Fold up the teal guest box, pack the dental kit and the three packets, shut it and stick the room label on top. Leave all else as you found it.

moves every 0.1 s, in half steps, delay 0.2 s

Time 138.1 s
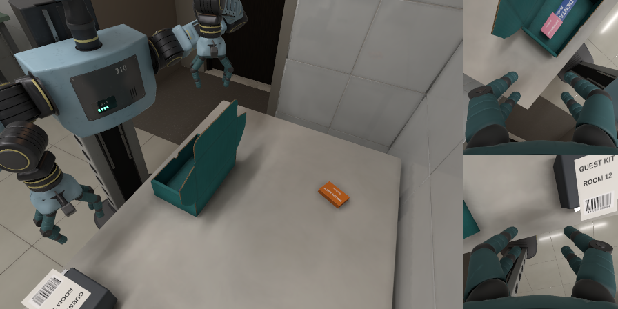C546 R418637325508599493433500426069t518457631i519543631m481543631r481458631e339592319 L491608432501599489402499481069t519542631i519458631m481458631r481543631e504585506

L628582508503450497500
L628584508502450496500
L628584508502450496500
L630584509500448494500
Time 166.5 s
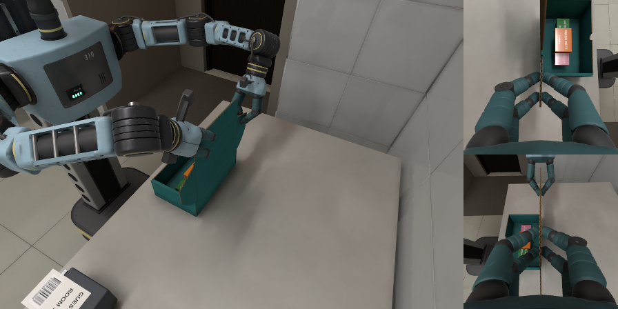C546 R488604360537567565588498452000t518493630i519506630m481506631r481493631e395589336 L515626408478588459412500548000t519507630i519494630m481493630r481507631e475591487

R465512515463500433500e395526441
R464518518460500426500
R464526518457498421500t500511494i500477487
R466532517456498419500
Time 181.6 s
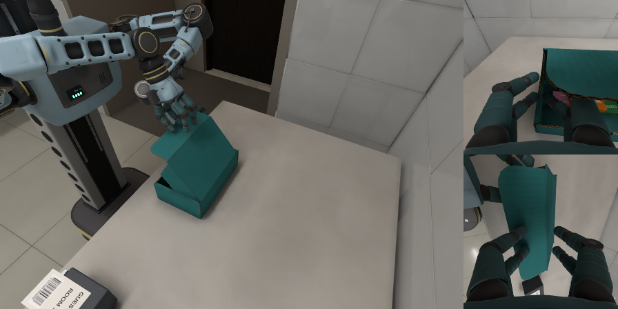C546 R471617389537591480579458456038t519473631i519527631m481527631r481473631e392559352 L483638413589532469466503406011t518515631i519488631m481487631r481513631e474584487

L518496566525468521500e492456523
L568508574523490538500e505460613
L600510570516510550500t500501500i500497500m500498500r500503500
L605510563501530552500
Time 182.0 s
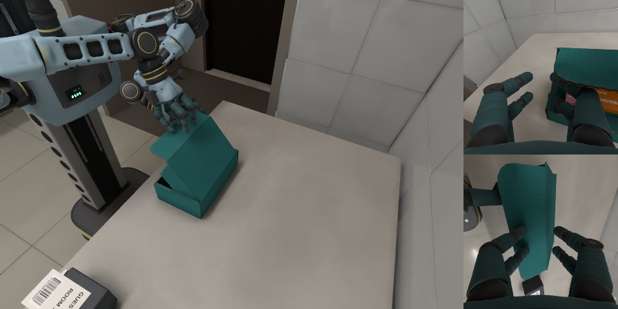C546 R471617389537591480579458456038t519472631i519527631m481527631r481473631e392558352 L481636421592539493487515402025t518521631i519480631m481480631r481520631e470577475

L595514560488542548500t500504500i500495500m500495500r500505500
Rr500498500 L577510558486542549500
L573504549491536558500t500500501i500500501m500500501r500500501e455554655
L587508514486536562500t500498500i500501500m500502500r500498500
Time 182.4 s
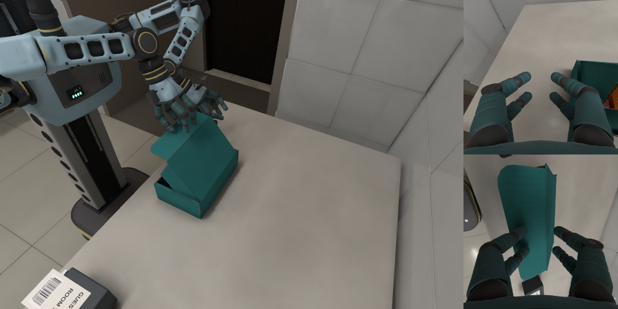C546 R471617389537591480579458456038t519472631i519527631m481527631r481473631e392559352 L497639431575563482469510406031t518524631i519477631m481477631r481524631e470576506

L608520472475538566500t500496500i500504500m500504500r500496500
Rr500498501 L618528437465538565500t500495498i500507498m500507498r500493498
L615530414462534560500t500499500i500501500m500501500r500499500
L589530392464528552500t500494499i500509498m500509498r500491498
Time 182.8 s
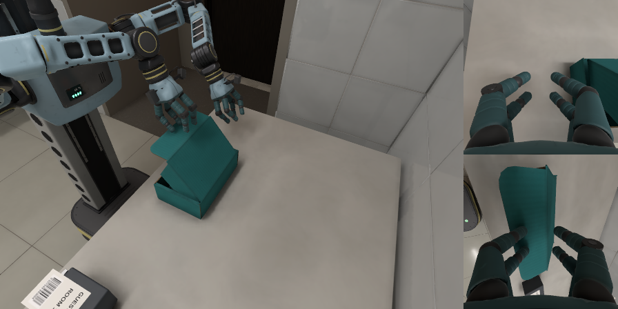C546 R471617390537591480579458456039t519472631i519527631m481527631r481472631e392559352 L509642433548581467452493413029t518523631i519477631m481477631r481523631e465583525

L558532372468522545500t500501501i500500501m500499501r500500501
L526536356476516539500i500499501r500501501
Rr500499500 L499536348481512536500i500496501m500496501r500504501
Rr500501500 L468534346487508526500
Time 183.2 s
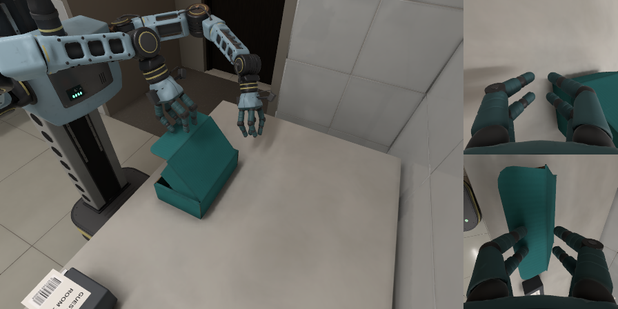C546 R471617389537591480579458456039t519472631i519527631m481527631r481472632e392559352 L525648415510583445446458427020t518519631i519483630m481483630r481517630e473590509

L443528351493504516500
L424524354
L417518365e484508401
L433514402498500501500e486502428
